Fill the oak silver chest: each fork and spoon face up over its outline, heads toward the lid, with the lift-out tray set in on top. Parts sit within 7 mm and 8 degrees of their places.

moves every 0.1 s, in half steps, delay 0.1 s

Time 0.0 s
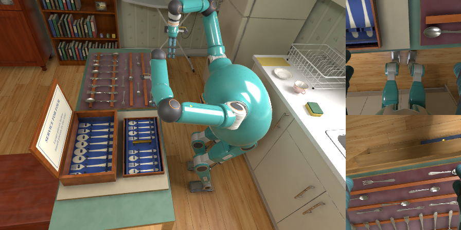C547 R510663533499600500503500400126t500425646i512574647m488574647e562620584 L493693463499600501497499600126t500575645i512426647m488426647e508647391

hold
R489506510500502500500 L502498485
R474516524500504500500 L507496460500498500500
R455530541500508500500 L512492433500492500500
R438540556500516500500 L518490411500488500500
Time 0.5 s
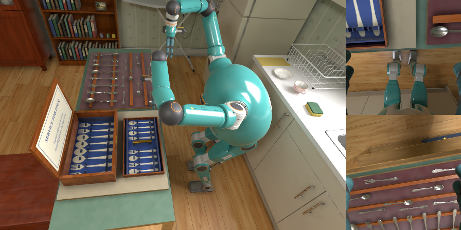C547 R506666537499600500501500400126t500425646i512574647m488574647e561621585 L494692458499600501496499600126t500575645i512426647m488426647e510647387

R429544565500520500500 L521488398500484500500
R428544566500522500500 L523488395498480499500
R429544565502522501500 L525490396499480497500e567498414
R429546565502520501500 L527490397499480497500e577494418
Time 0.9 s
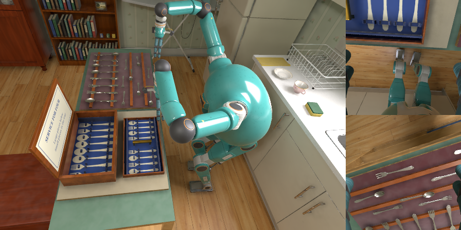C547 R490675551500600499485499401126t500425646i512574647m488574647e556625587 L499690435499600500483499599126t500575645i512426647m488426647e520648368

R429546565502520501500 L528490398498480499500
R429544565500520500500e458518489 L528490398498480499500
R436540557500516500500e458524492 L531490397500480500500
R450532545501508503500 L533490398500480500500
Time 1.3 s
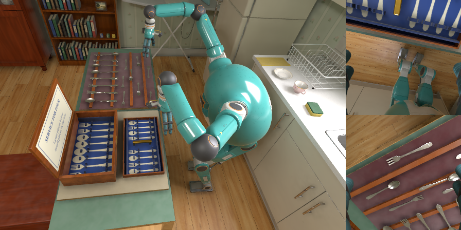C547 R477684563501600500472500404126t500425646i512574647m488574647e548628584 L504688415499600500470500595126t500575645i512426647m488426647e538647351

R470518526 L534492399498480499500
R487506511 L537492399499480497500
L539492400498482499500
R501500498 L541492401498480499500
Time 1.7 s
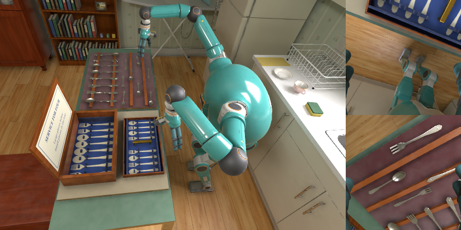C547 R469689570500600500468500405126t500425646i512574647m488574647e543630583 L513686390500600501454499589126t500575645i512426647m488426647e561649340

L542494402500480500500
L541494404500482500500e593512493
L537494415498488499500e573510499
L530496434498494499500e555508502
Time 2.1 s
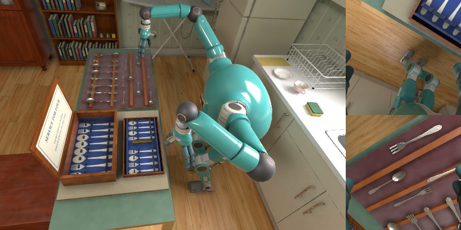C547 R470689570500600500469500405126t500425646i512574647m488574647e543630583 L522684369500600501442499582126t500575645i512426647m488426647e583651337

L519498460
L508498484
hold
hold
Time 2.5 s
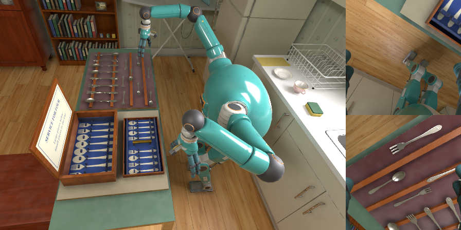C547 R469689570500600500469500405126t500425646i512574647m488574647e543630583 L526684361500600500441500581126t500575645i512426647m488426647e592652337

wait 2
R501498503500502500500
R502496508
R504492512502504501500
R505488515501506503500
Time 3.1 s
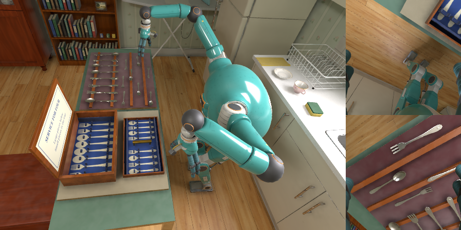C547 R470688571500600500468500405126t500425646i512574647m488574647e543631583 L526684361500600500441500581126t500575645i512426647m488426647e591652337

R506484517500506504500e515492506
R507484523501508503500e516490505
R511482525501510503500e518492509
R512480531500512504500e522496513
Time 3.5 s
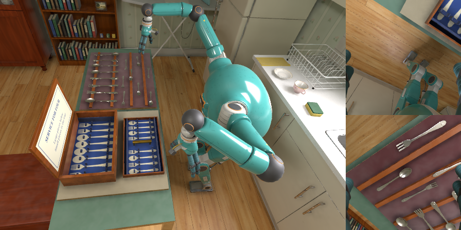C547 R471685575497600501463500407126t500425646i512574647m488574647e546629585 L526684361500600500441500581126t500575645i512426647m488426647e591651337

R513478533500512504500e524498514
R516480535500512504500e526498515 L500500500
R518480536497514505500e530498516
R520482537497516505500e529502517
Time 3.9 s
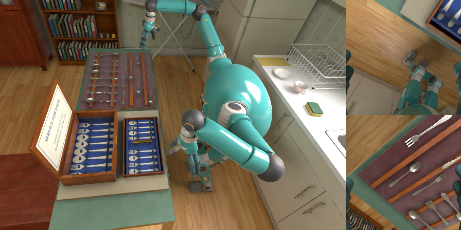C547 R474681582494600500455498411126t500425646i512574647m488574647e552629588 L526684361500600500441500581126t500575645i512426647m488426647e591651337

R521482538497516505500e530504520
R522486537495516504500e530506520
R522490537495516504500e529510522
R523494535493516503500e529514522
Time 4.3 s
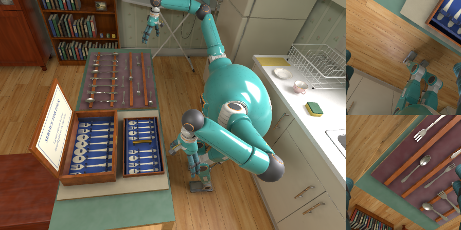C547 R479677590490599498444492417126t500425646i512574647m488574647e558630592 L526684361500600500441500581126t500575645i512426647m488426647e591651337

R523496532491516504500e526516523
R522502529489516503500e526520523
R520506526490514501500e522522522
R517512522490512501500e517524522
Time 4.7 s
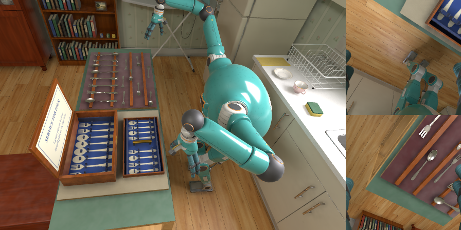C547 R483676597486599492435485425126t500425646i512574647m488574647e565634598 L526684361500600500441500581126t500575645i512426647m488426647e591651337

R516516516488512500500e517528522
R513518510487512499500e508530521
R507518504488510497500e503530518
R502522497488508497500e499532518
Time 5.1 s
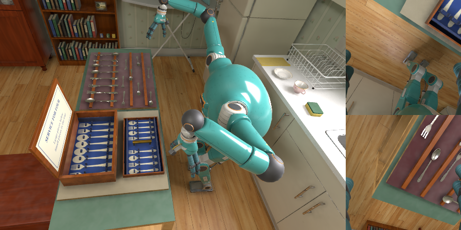C547 R487680601485598485429479433126t500425646i512574647m488574647e568640603 L526684361500600500441500581126t500575645i512426647m488426647e591651337

R499524490488504497500e495534516
R497522486488502497500e490532513
R492522481490502497500e487530511
R488522477493500496500e480528509
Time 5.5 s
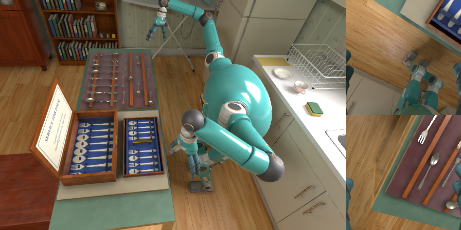C547 R487684599486596476425474439126t500425646i512574647m488574647e567647606 L526684361500600500441500581126t500575645i512426647m488426647e591651337

R486522473493496496500
R483520469495492497500
R482520468498488496500
R480520467499484497500e467516497
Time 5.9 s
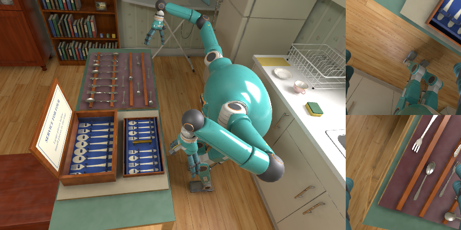C547 R484689592490595471426473438126t500425646i512574647m488574647e562652607 L526684361500600500441500581126t500575645i512426647m488426647e591651337

R480518467504484498500e466506494
R478514466505482499500e466504491
R478514466505480499500e465500488
R480508467507480500500e468496488
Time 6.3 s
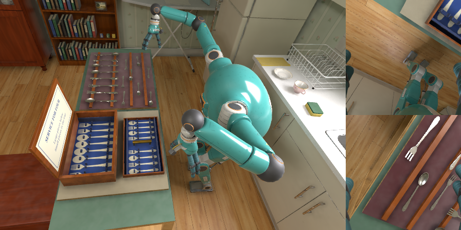C547 R479693585495596472434476429126t500425646i512574647m488574647e555655606 L526684361500600500441500581126t500575645i512426647m488426647e591651337

R482504468509480501500e470494487
R484502472512480500500e469494486
R483498474512482500500e472492485
R484496476511484502500e474484485
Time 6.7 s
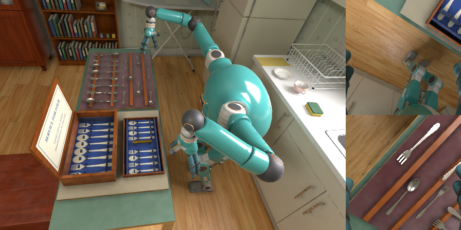C547 R475694578500598478446482418126t500425646i512574647m488574647e548654603 L526684361500600500441500581126t500575645i512426647m488426647e591652337

R487494478511484502500e479482485
R489492479511486502500e480486486
R490490482511488502500e483482485
R492490486511488502500e485482486
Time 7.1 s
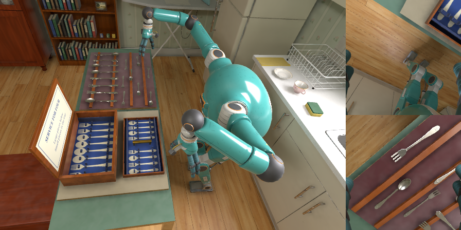C547 R472693574501599486456488411126t500425646i512574647m488574647e543651600 L526684361500600500441500581126t500575645i512426647m488426647e591651337

R493488489511490502500e487484487
R493490491509492501500e490486489
R493490491509492501500e490488489
R494492494506494501500e493488491
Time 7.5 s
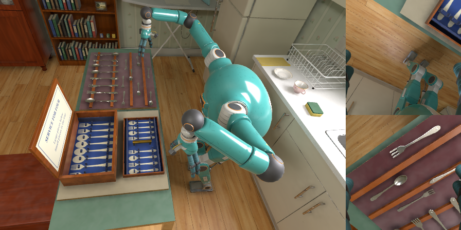C547 R470691571501600495464495407126t500425646i512574647m488574647e540647597 L526684361500600500441500581126t500575645i512426647m488426647e591651337

R498494496506494501500e497490493
R498494496
R499496497503498499500
hold
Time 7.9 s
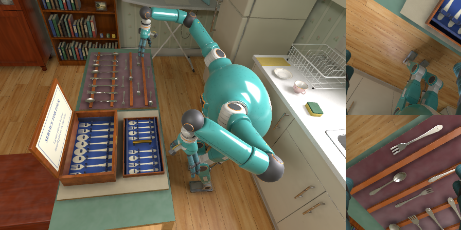C547 R470689570500600499468499405126t500425646i512574647m488574647e539645596 L526684361500600500441500581126t500575645i512426647m488426647e591651337

hold
R517502519500508500500t500501500i500499500m500499500
R535506539500520500500t500510500i500490500m500490500
R549508555500542500500t500512500i500488500m500488500
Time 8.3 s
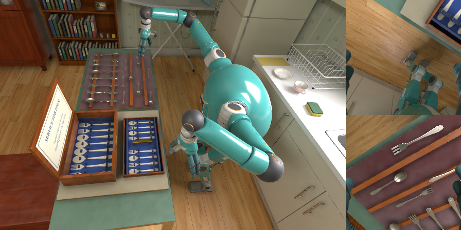C547 R471689572501600500466500406126t500425646i512573647m488573647e540645596 L526684361500600500441500581126t500575645i512426647m488426647e591651337

R555510563500562500500t500511499i500489499m500489499
R558510567500570500500t500508499i500490499m500490499
R558510567500570500500t500506500i500489500m500489500
R557510564500570500500t500506500i500488500m500488500
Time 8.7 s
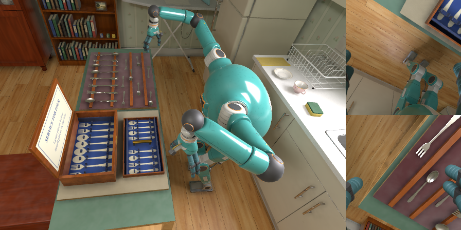C547 R482691585500600500431500428103t500439645i512559647m488559647e553649604 L526684361500600500441500581126t500575645i512426647m488426647e591651337

R557510564501570498500t500506500i500487500m500487500
R556510566501570498500t500507500i500488500m500488500
R556510566500570500500t500508500i500488500m500488500
R558510567500570500500t500509500i500488500m500488500e558524512
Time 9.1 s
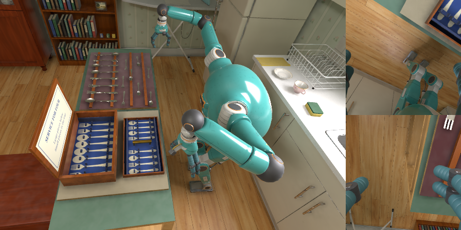C547 R495693599500600500404500473081t500446646i512544646m488544646e567653608 L526684361500600500441500581126t500575645i512426647m488426647e591651337

R559510565501570498500t500509500i500488500m500488500e553526508
R558510567501570498500t500509500i500488500m500488500
R558512567500564500500t500509500i500488500m500488500
R551510559500542500500t500511500i500488500m500488500
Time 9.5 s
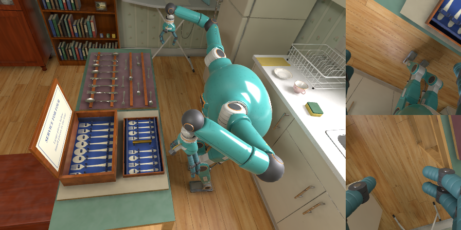C547 R508695614500600500404500527057t500457646i512531647m488531647e580658610 L526684361500600500441500581126t500575645i512426647m488426647e591651337

R541506545500520500500t500512500i500490500m500490500
R521502527t500512500i500495500m500495500
Rt500512500i500497500m500497500
Rt500509500i500499500m500499500
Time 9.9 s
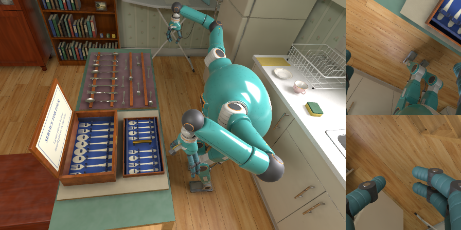C547 R517697624499600500411500546032t500470646i512519647m488519647e588660610 L526684361500600500441500581126t500575645i512426647m488426647e591651337

Rt500506498i500493498m500493498
Rt500504500i500499500m500499500
Rt500507498i500495499m500495499 B500500502
Rt500515495i500491497m500491497 B502498509
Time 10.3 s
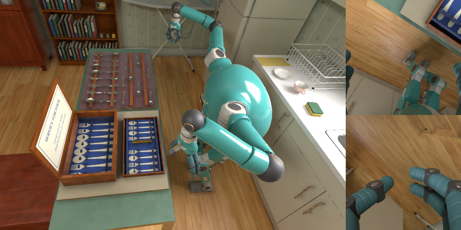C547 R517697624500600500411500546018t500480645i512515646m488515646e588660610 L526684361500600500441500581126t500575645i512426647m488426647e591651337

Rt500501501i500502501m500502501 B504496520
B507493531
Rt500493503 B509491541
B511490551
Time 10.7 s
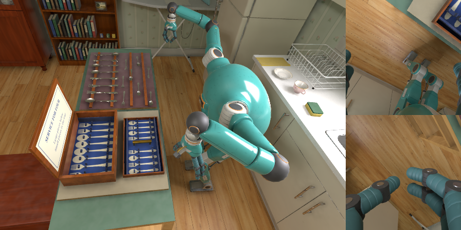C547 R507697621500600500409500541012t500485645i512514646m488514646e578660611 L531684359500600500436500577126t500575645i512426647m488426647e597651338

Ri500501500m500501500 B513489559
B515487565
B516486570
B516485575
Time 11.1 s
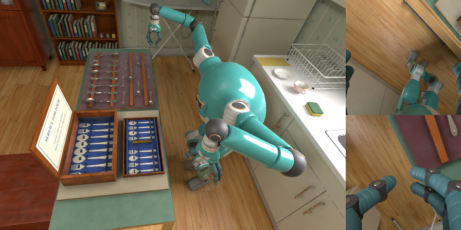C547 R477697606500600500403500524018t500482645i512517647m488517647e549660609 L546684352500600500424500565126t500575645i512426647m488426647e615651344

B517485577
B517485578
B517485576
B516486574
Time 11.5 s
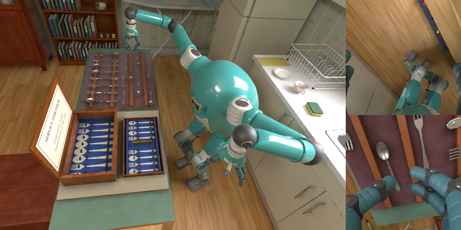C547 R445697584500600500400500504018t500482645i512517647m488517647e511660599 L565684349500600500412500548126t500575645i512426647m488426647e637651357

B516487569
B514488564
B512489556
B510490548
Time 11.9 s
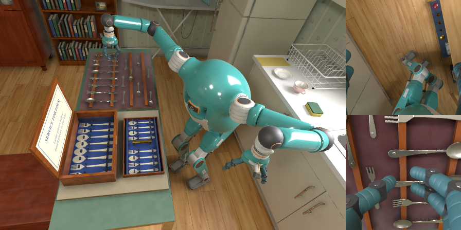C547 R415697548500600500402500479018t500482645i512517647m488517647e479660581 L588684349500600500403500525126t500575645i512426647m488426647e654651372

R502500501 B508492539
B506494529
B504496518
hold
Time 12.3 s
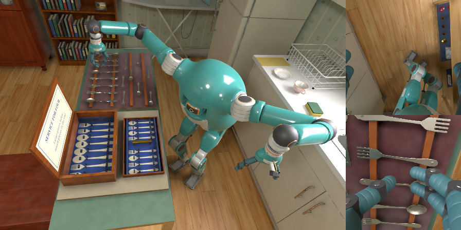C547 R403697527500600500405500467018t500482645i512517647m488517647e462660569 L599684352500600500401500513126t500575645i512426647m488426647e662651383

hold
hold
hold
hold
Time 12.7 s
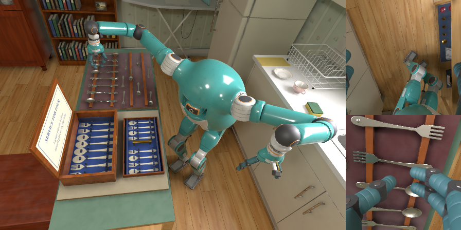C547 R402697526500600500406500466018t500482645i512517647m488517647e461660568 L600684352500600500401500512126t500575645i512426647m488426647e663651384

R495504525500508500500e512490507
R493508551500520500500
R491510569500542500500
R488512579500560500500
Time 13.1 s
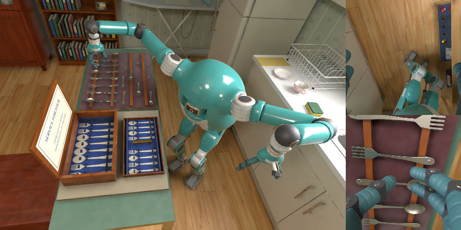C547 R401698531500600500404500473018t500482645i512517647m488517647e463658569 L600684352500600500401500512126t500575645i512426647m488426647e663652384

R487514583500570500500
R487514583500570500500e515506514
R487514583500570500500e514504511
R486514582502570501500e512500507
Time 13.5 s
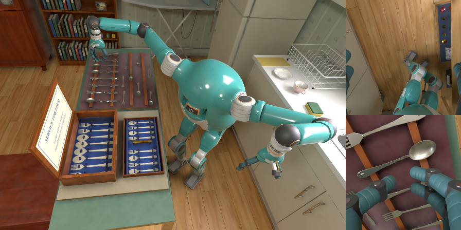C547 R399701549500600500402500522018t500482645i512517647m488517647e468659573 L600684352500600500401500512126t500575645i512426647m488426647e663651384

R487514583503570499500e507502504
R488512582500568500500
R487514581500568500500
R486514582502568501500
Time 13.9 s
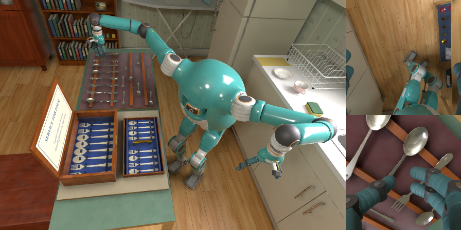C547 R396704567500600499427500569018t500482645i512517647m488517647e469659574 L600684352500600500401500512126t500575645i512426647m488426647e663651384

R486514585502568501500
R488514586500564500500
R488512574500542500500
R488508558502518501500
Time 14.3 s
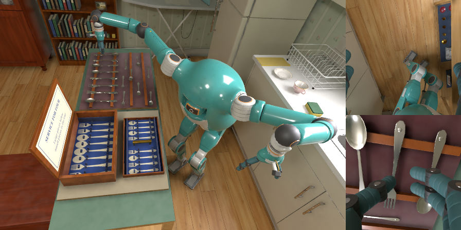C547 R393707586500600499471501596018t500482645i512517647m488517647e466658571 L600684352500600500401500512126t500575645i512426647m488426647e663651384

R494504534
hold
hold
hold
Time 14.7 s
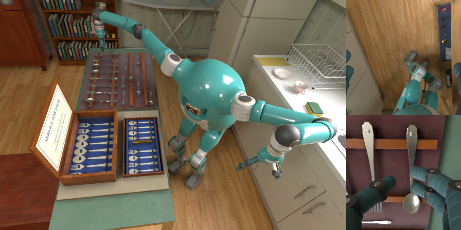C547 R392708594500600500479500598018t500482645i512517647m488517647e462659568 L600684352500600500401500512126t500575645i512426647m488426647e663651384

R507518509504502500500
R514538520507504500500
R515552521509504501500
R511556513508502502500
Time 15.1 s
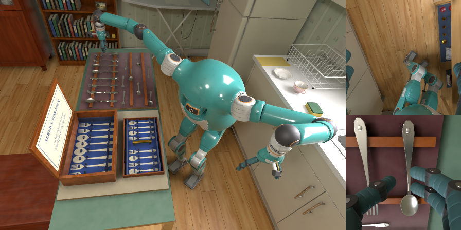C547 R393711595500600502480498598018t500482645i512517647m488517647e464660570 L600684352500600500401500512126t500575645i512426647m488426647e663651384

R508546507
R502532504502502501500e508518507
R498516499
R500504500500500500500
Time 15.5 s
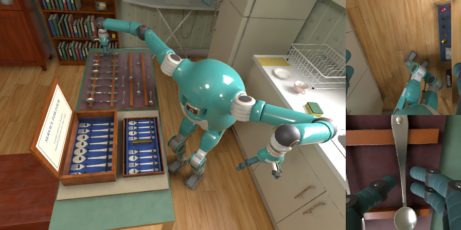C547 R395722598499600507482493598018t500482645i512517647m488517647e467663573 L600684352500600500401500512126t500575645i512426647m488426647e663651384

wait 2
R500500500
Rt500504500i500495500m500495500
hold
Rt500505500i500495500m500495500
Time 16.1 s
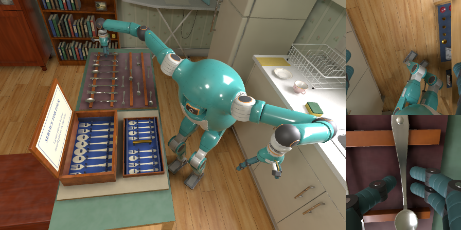C547 R395723598499600507482493598017t500483645i512516647m488516647e467664573 L600684352500600500401500512126t500575645i512426647m488426647e663651384

Rt500505500i500494500m500494500
Rt500505500i500495500m500495500
Rt500505500i500494500m500494500
Rt500503499i500497499m500497499
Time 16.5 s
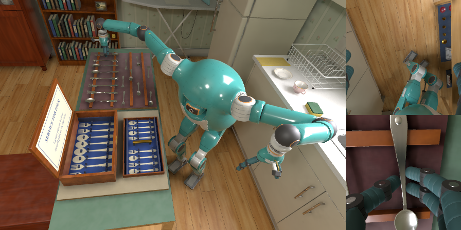C547 R395723598499600507482493598005t500488646i512510647m488510647e467664573 L600684352500600500401500512126t500575645i512426647m488426647e663651384

Rt500509495i500493496m500493496
Rt500514492i500489494m500489494
Rt500516492i500488494m500488494
hold
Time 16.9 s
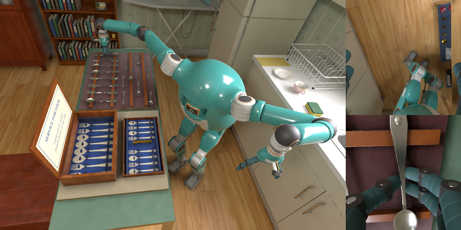C547 R395723598499600507482493598003t500489645i512509647m488508646e467664573 L600684352500600500401500512126t500575645i512426647m488426647e663651384

hold
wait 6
R500480500
R499458497500498500500
R503432483500494500500
